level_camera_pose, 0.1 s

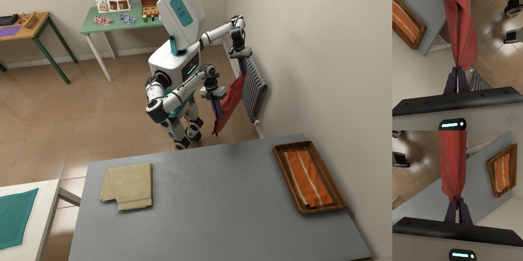R 90 811 670, 24 93 -29, 80 -35 -48, 9. L 281 810 1020, 30 94 -16, -80 34 48, 5. Base. Camera 1143, -3 82 58, 100 4 0
R523703418524593471580465452009 L570703505530594484420534548005 B500500500

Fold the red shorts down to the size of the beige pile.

R523703417523593471580465452004 L571703505530594484419534548007 B497500499
